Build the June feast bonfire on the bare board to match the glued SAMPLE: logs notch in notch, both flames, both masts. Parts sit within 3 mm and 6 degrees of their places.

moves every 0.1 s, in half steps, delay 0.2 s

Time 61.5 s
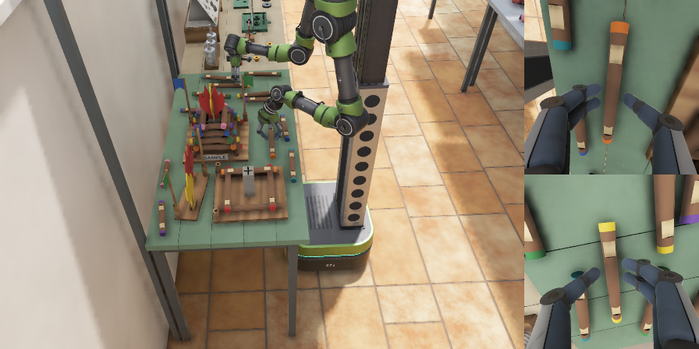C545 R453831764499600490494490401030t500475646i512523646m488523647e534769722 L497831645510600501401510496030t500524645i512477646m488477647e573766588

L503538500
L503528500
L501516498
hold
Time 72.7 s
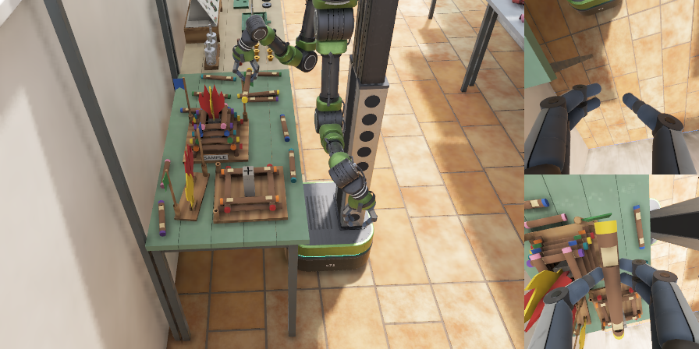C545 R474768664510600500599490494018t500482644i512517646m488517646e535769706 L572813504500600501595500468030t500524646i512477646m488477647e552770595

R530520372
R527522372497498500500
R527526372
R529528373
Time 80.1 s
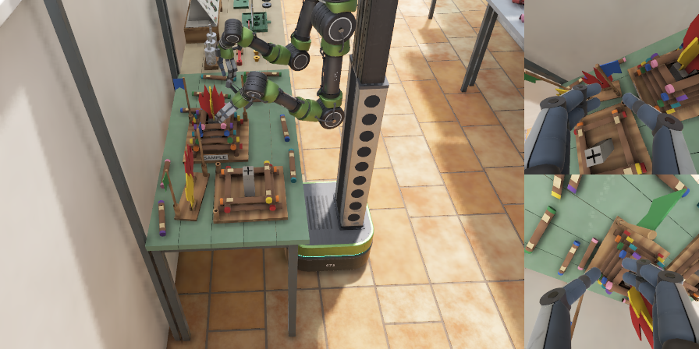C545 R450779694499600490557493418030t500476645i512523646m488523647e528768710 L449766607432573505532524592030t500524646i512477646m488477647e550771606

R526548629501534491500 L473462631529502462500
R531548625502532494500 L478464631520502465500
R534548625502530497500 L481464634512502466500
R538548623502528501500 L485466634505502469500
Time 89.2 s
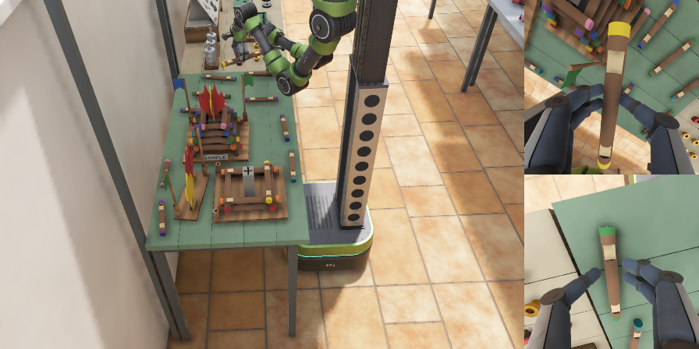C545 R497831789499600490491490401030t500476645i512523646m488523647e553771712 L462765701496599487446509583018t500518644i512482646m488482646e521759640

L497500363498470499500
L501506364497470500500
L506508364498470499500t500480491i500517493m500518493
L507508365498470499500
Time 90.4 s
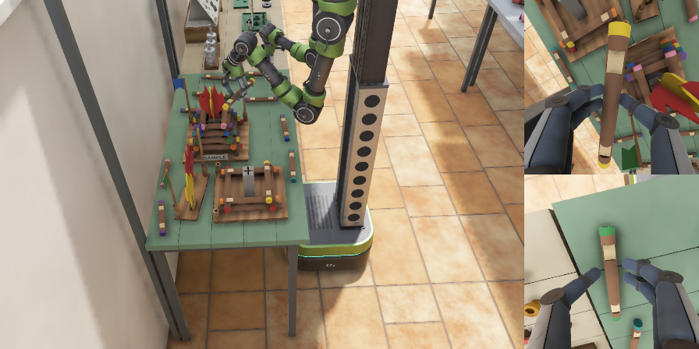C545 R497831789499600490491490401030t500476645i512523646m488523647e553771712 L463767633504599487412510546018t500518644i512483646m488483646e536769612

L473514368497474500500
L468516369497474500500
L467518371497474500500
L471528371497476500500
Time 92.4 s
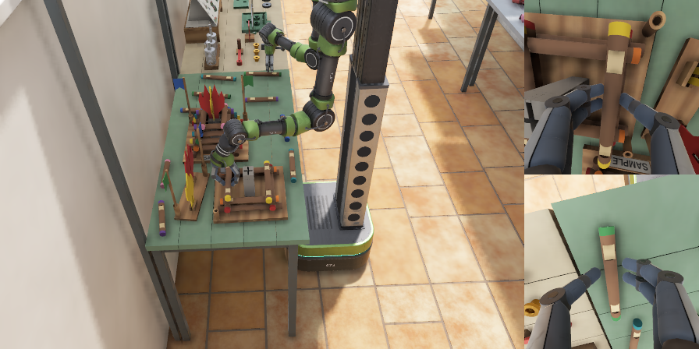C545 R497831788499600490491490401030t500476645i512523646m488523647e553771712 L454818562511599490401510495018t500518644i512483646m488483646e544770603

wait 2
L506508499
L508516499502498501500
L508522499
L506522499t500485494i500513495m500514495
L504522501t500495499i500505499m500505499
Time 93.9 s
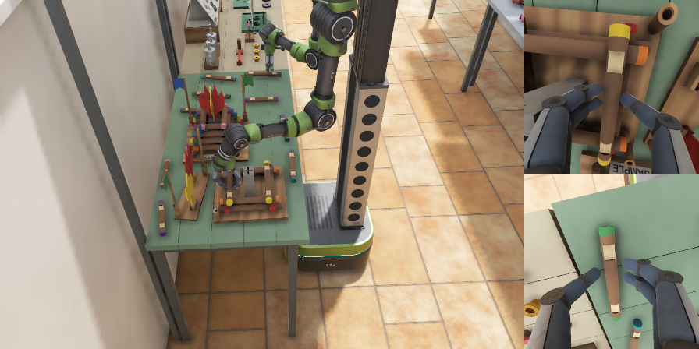C545 R497831788499600490491490401030t500476645i512523646m488523647e553771712 L455822562510599491401510495025t500521645i512479646m488479647e545770604

L541388487507522505500i500498501
L565396478508530506500t500502501
L586412473510534507500i500499500
L605436467510534507500
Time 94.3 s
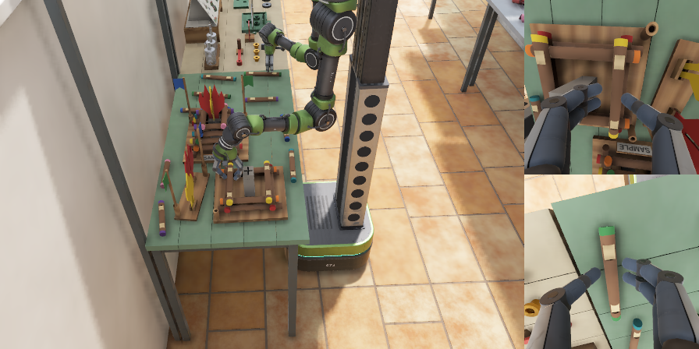C545 R497831788499600490491490401030t500476645i512523646m488523647e553771712 L458806561508599492400508502027t500523645i512478646m488477647e545770603

L613454465510532507500t500501500
L610478466509528504500i500499500
L595498470508522503500
L567518479
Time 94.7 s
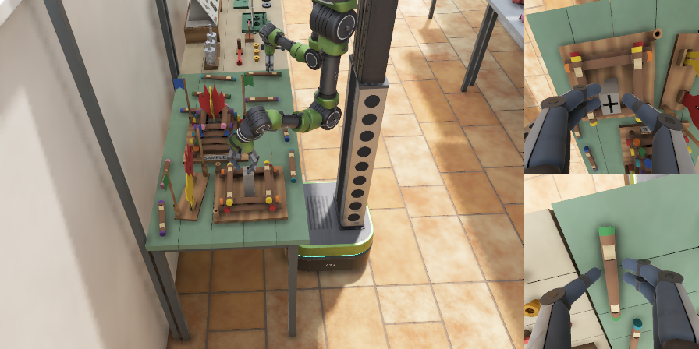C545 R497831788499600490491490401030t500476645i512523646m488523647e553771712 L474793556502600497402502522029t500524646i512477646m488477647e551771606

L538526488503506500500
L518522496
hold
hold
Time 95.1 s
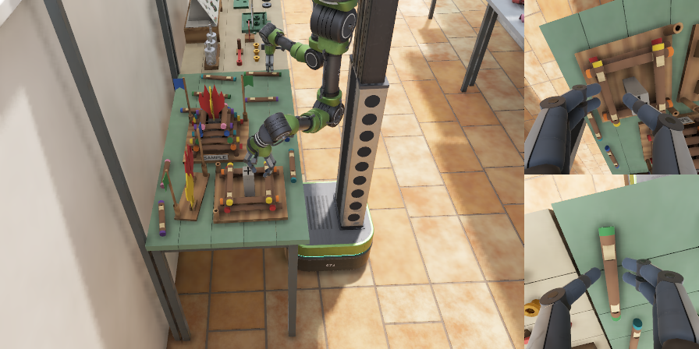C545 R497831788499600490491490401030t500476645i512523646m488523647e553771712 L487795552500600500405500532030t500524645i512477646m488477647e554771609

hold
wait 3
R502510501
R502522501
R502536501
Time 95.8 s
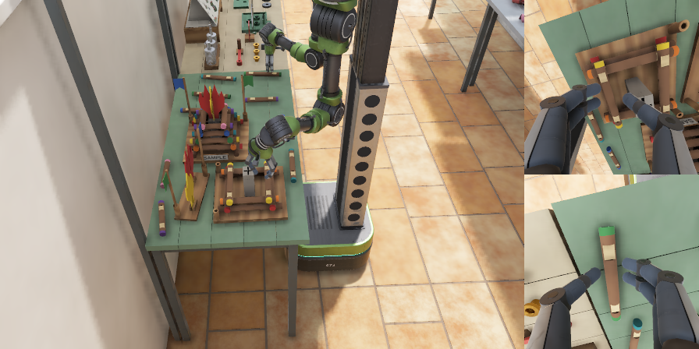C545 R497831788499600490491490401030t500476645i512523646m488523647e553771712 L488796552500600500405500532030t500525645i512477646m488477647e554771609

R503542500
R501538498
R501530498t500504500i500497500m500496500
Ri500496500m500495500
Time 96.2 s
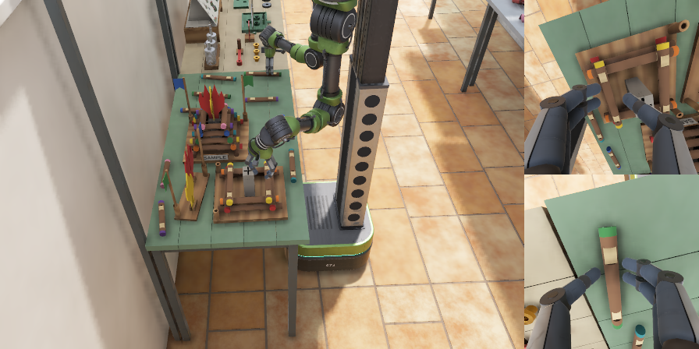C545 R497836788499600490491490401030t500476645i512523646m488523647e553771712 L488796552500600500405500532030t500525645i512477646m488477647e554771609

R502508501t500505500m500495500
Rt500504500i500496500m500495500
Rt500502501i500496501m500499500
Rt500499500i500496500
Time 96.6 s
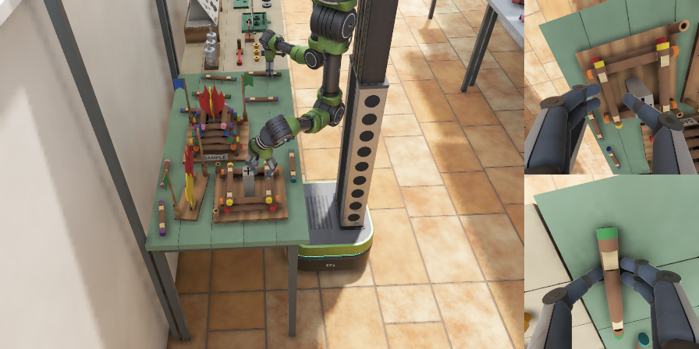C545 R497839789499600491491491401022t500480645i512520646m488519647e552771713 L488796552500600500405500532030t500525645i512477646m488477647e554771609

Rt500508497i500495498m500493497
R502504497t500516493i500489495m500485495
Rt500524489i500484493m500481492
Rt500522490m500482493
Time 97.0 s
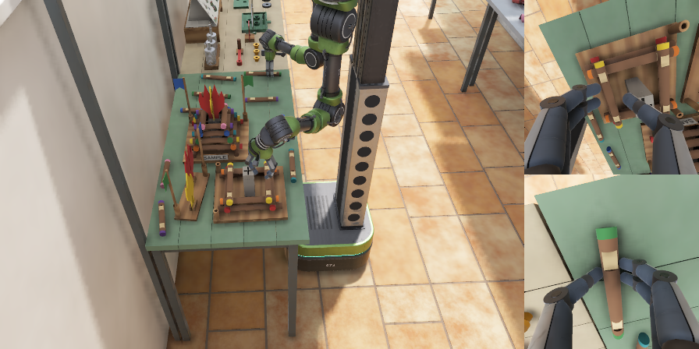C545 R497839789499600491491491401021t500480645i512518647m488518647e552771713 L488796552500600500405500532030t500525645i512477646m488477647e554771609

hold
hold
hold
R503498500
R502492501
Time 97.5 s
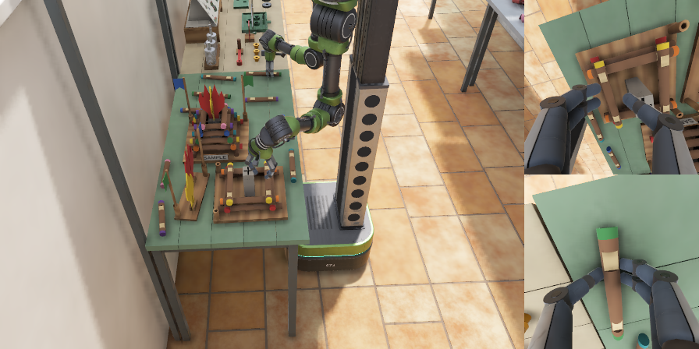C545 R497840788499600490491490401018t500482644i512517646m488517646e553771713 L488796552500600500405500532030t500525645i512477646m488477647e554771609

R502480501
R500464500
R497438498
R492412494500502500500
R479392488500508500500
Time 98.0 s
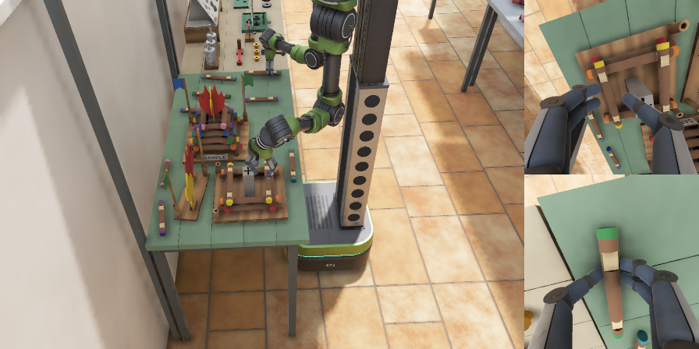C545 R497837788499600490491490401018t500482644i512517646m488517646e553771712 L488796552500600500405500532030t500525645i512477646m488477647e554771609

R467382477500514500500
R451384465500522500500
R441390455500526500500
R432400444498530499500
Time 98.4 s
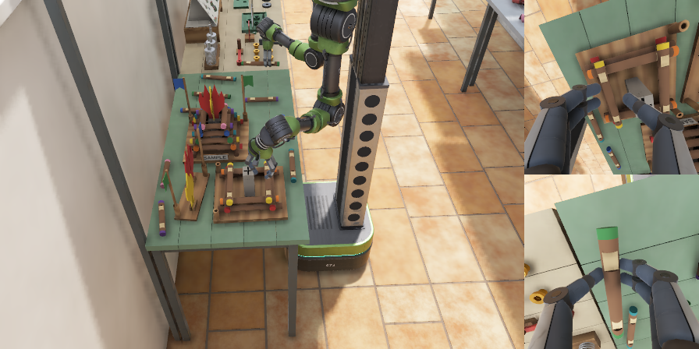C545 R494820786499600491487491401018t500482644i512517646m488517646e552771713 L488796552500600500405500532030t500525645i512477646m488477647e554771609

R427410433499532502500
R424420421503532507500
R425428412508526516500
R428436405514520525500
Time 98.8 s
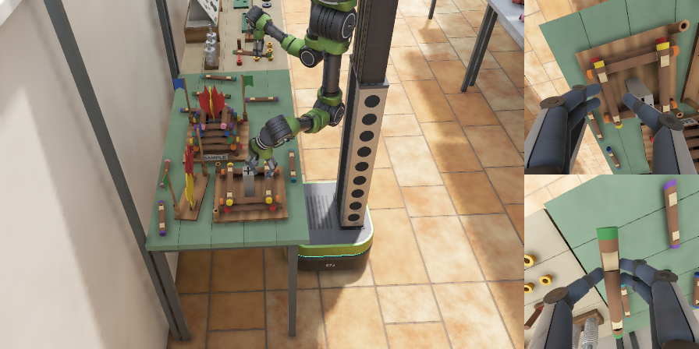C545 R482802777497600492470491405018t500482644i512517646m488517646e546771719 L488796552500600500405500532030t500525645i512477646m488477647e554771609

R434444399519512536500
R439448393516510543500
R444452389512510548500
R445454387503510551500
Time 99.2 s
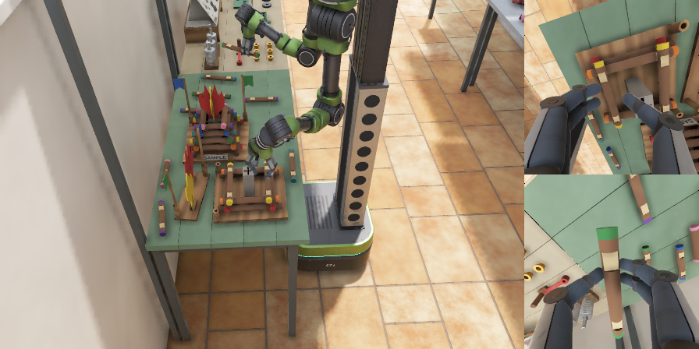C545 R469790761484599501458494409018t500482644i512517646m488517646e544771719 L488796552500600500405500532030t500525645i512477646m488477647e554771609

R447456389495512555500
R450456388484516557500t500520492i500483493
R454458389474520557500
R461462396462524554500
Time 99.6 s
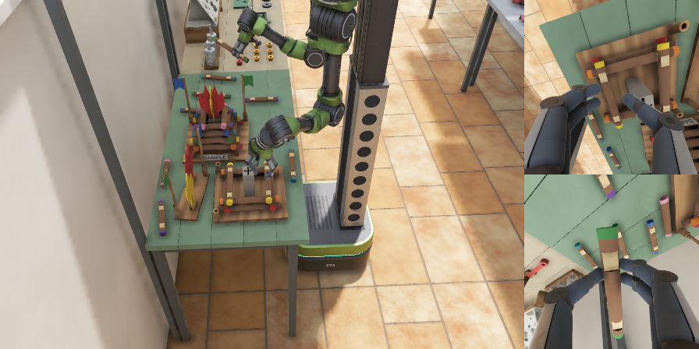C545 R458782742455589508456485412018t500482644i512517646m488517646e550771717 L488796552500600500405500532030t500525645i512477646m488477647e554771609

R465468404451526548500
R473472414444526541500
R476476424440528533500
R480478432437530526500
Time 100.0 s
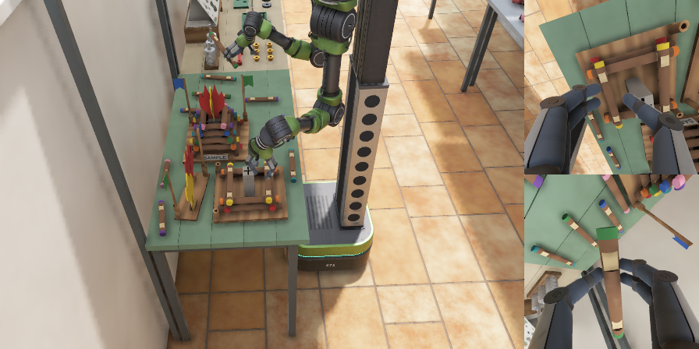C545 R450774723429571501453454424018t500482644i512517646m488517646e555771718 L488796552500600500405500532030t500525645i512477646m488477647e554771609

R482480436434530520500
R484480440433530511500
R486480444432530506500
R488482445434530500500
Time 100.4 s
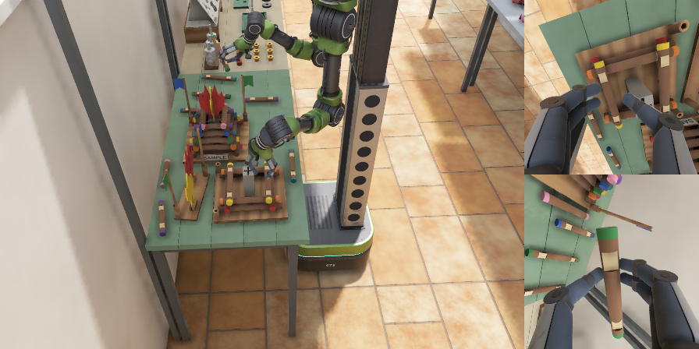C545 R445770709417556491453423456018t500482644i512517646m488517646e556770718 L488796552500600500405500532030t500525645i512477646m488477647e554771609

R489482446435530495500
R491482447434530490500
R491482447434530485500
R491480444436530479500
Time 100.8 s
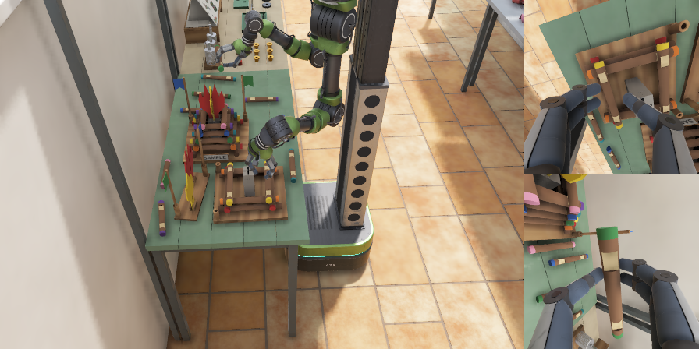C545 R442767699414550486450414499018t500482644i512517646m488517646e553771718 L488796552500600500405500532030t500525645i512477646m488477647e554771609

R491480440438528473500
R492478435441528465500
R491478430445526461500
R491474423450524452500
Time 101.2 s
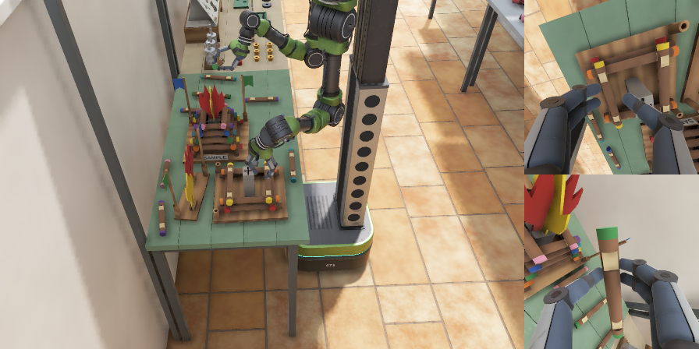C545 R440763687419555481443431545018t500482644i512517646m488517646e544771716 L488796552500600500405500532030t500525645i512477646m488477647e554771609

R490472414455522449500
R492468401462522443500
R494466388470522442500
R499464377480522442500
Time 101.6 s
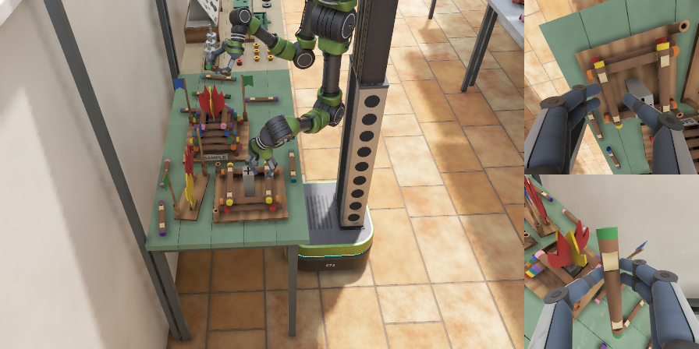C545 R439760675431568475438461568018t500482644i512517646m488517646e532769714 L488796552500600500405500532030t500525645i512477646m488477647e554771609

R504466370491520444500
R511470368500518448500
R516476367508516454500
R523484367515514459500
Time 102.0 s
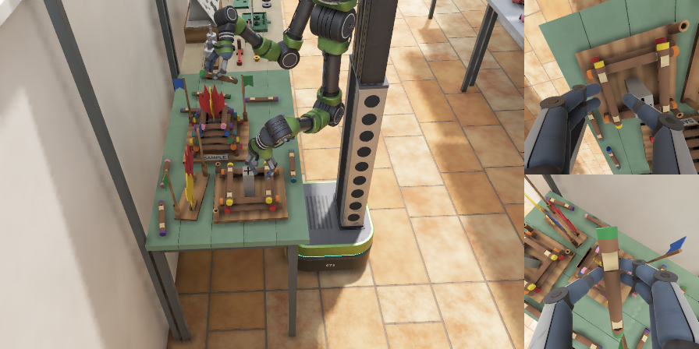C545 R438755654454585473440493580018t500482644i512517646m488517646e514763705 L488796552500600500405500532030t500525645i512477646m488477647e554771609

R528494368522514462500
R536506371530512465500
R539518373535512468500
R544532379533516474500
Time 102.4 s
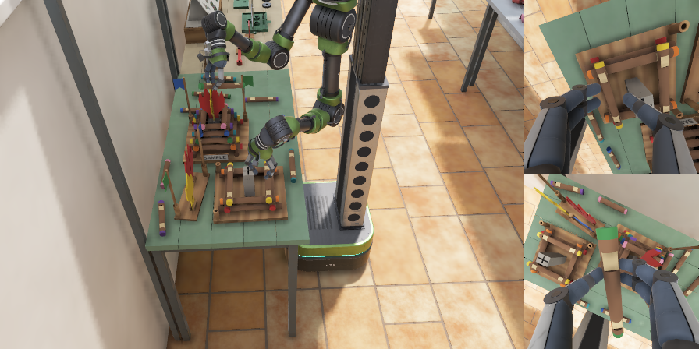C545 R442752630477596484447502585018t500482644i512517646m488517646e503754689 L488796551500600500405500532030t500525645i512477646m488477647e554771609

R548546384528520481500
R550564395518528488500
R549580407508532496500
R546596425500536500500
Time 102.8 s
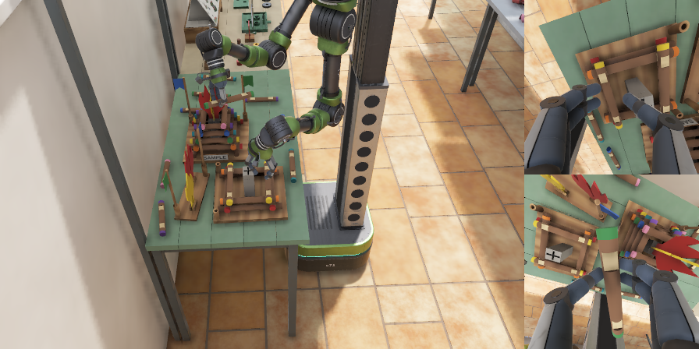C545 R449758608494600506455492589018t500482644i512517646m488517646e500744672 L488796551500600500405500532030t500525645i512477646m488477647e554771610

R541608439499536502500
R533618450499534502500
R526624460499532502500
R521630471496530502500
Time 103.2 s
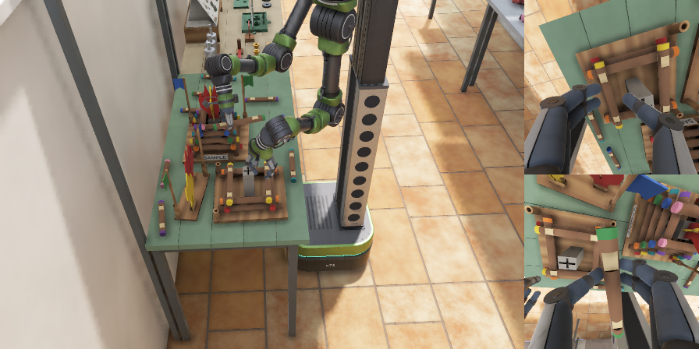C545 R458776592499599511477489597018t500482644i512517646m488517646e508745666 L488796551500600500405500532030t500525645i512477646m488477647e554771610

R517630480496526502500
R511622491496518502500
R507610497
R504588501
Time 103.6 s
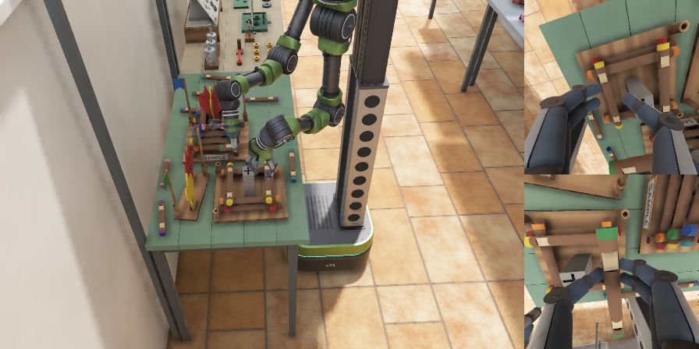C545 R462796586500599511492489599018t500482644i512517646m488517646e511747667 L488796551500600500405500532030t500525645i512477646m488477647e554771610

R502562501499500502500
R500534503
hold
hold
